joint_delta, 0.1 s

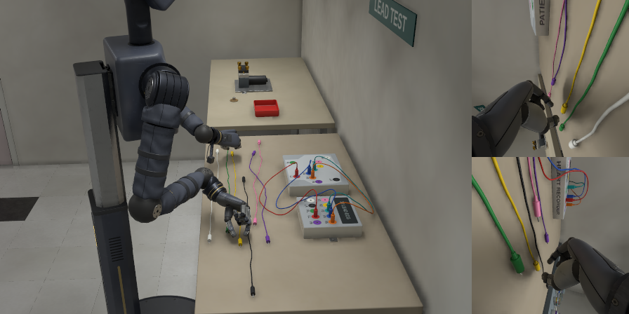R joints -21 11 -39 107 -65 -98 40, 263 -245 38, -20 -75 -63, 95 -30 6, 10, tips 15 29 125, 15 65 125, 6 44 74, -10 40 66, -21 40 59. L joints 20 55 -73 101 -29 -69 53, 456 384 39, 27 73 -63, -95 31 -5, 10, tips 15 -29 124, 15 -65 126, 6 -43 74, -10 -41 66, -21 -39 59. Torso joints 830. Base. Camera -218 -1632 1008, 29 85 -43, 94 -34 -2

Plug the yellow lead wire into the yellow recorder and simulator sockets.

R504495502465503516526500t500500500i499500500m500500500r500500499l500500500 L494480499464485512515501t500500500i500500499m500500500r500500500l500500500
